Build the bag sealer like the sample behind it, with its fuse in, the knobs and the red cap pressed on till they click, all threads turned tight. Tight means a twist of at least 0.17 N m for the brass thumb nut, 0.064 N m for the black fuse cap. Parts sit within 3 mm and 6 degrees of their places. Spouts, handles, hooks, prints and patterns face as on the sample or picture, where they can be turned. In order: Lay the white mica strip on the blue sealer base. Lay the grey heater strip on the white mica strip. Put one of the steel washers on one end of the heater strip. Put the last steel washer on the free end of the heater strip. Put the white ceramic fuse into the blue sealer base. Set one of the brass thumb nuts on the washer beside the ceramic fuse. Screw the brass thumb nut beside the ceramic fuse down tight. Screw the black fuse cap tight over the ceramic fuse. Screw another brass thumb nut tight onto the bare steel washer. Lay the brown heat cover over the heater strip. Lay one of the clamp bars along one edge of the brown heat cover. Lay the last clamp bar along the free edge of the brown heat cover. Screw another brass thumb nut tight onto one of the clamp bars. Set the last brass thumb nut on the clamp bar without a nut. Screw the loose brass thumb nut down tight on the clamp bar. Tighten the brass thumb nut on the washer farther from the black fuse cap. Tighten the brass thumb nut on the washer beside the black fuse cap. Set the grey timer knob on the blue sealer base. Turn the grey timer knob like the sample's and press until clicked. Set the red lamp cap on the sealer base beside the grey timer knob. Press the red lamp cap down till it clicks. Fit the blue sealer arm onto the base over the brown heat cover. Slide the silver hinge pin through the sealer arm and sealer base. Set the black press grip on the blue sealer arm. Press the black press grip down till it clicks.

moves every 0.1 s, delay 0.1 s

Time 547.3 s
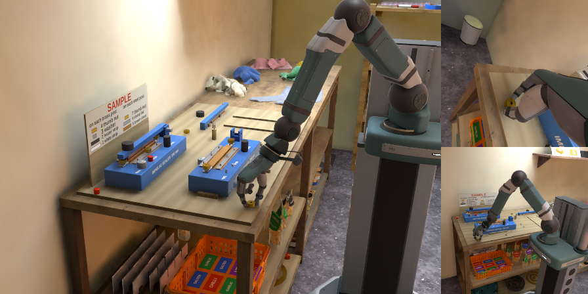C522 R524669564500600500406500465009t515529624i515562625m507544570e591540594

hold
Rm500500497
hold
Rm500500497
R500492500
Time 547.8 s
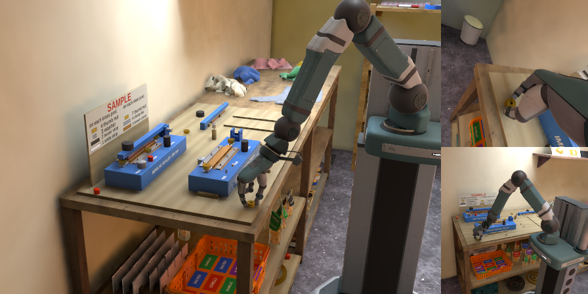C522 R524669564500600500406500465008t515530624i515562625m507544565e591540594

R500479501
R497466508500502500500m500501498
R491460518500504500500
R485463529500507500500
R480472538500509500500
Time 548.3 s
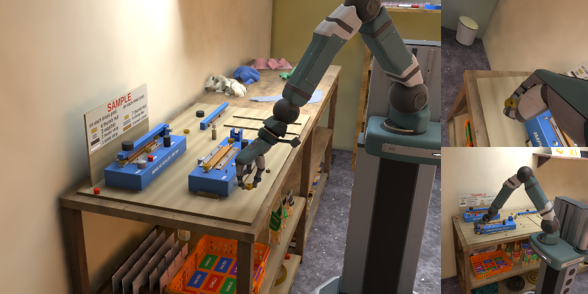C522 R521654569500600500405500468009t515530624i515562625m507545562e598533598

R477481545500510500500
R475487548500511500500
R475491549500511500500
R476492549500510500500
R476492550501510500500
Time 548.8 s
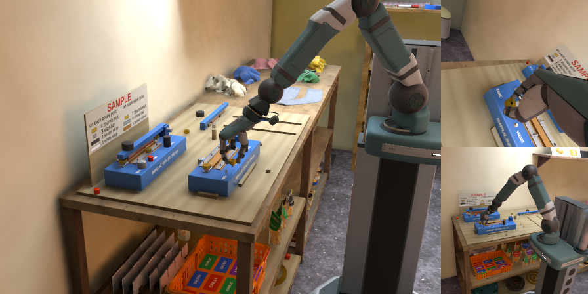C522 R509646592500600499401500487009t515530624i515562625m507545562e599531607

R475492550500510500500
R475494550500510500500
R476497550501509501500
R481505542501507501500
R487514528500505500500
